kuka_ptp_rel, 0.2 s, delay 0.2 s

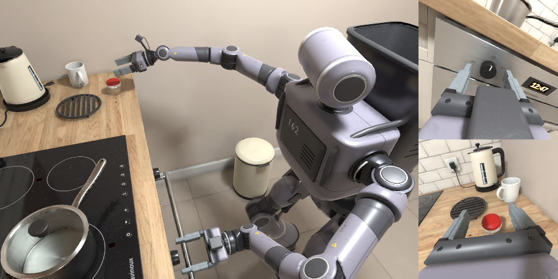R joints 103 65 -103 50 -60 18 -27, 663 -637 1030, 96 -13 -24, -13 -99 2, 87. L joints 79 30 -123 102 -26 -82 139, 573 156 808, 100 -1 -1, -1 -97 25, 74. Torso joints 257. Camera 615 562 1593, -22 -73 -65, -96 29 0

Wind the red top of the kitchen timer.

R: PTP_REL {A1 -4.85, A2 -4.19, A3 6.35, A4 -7.40, A5 4.54, A6 1.45, A7 -8.47}
L: PTP_REL {A1 0.04, A2 -0.49, A3 0.18, A4 -1.39, A5 0.27, A6 0.97, A7 0.29}
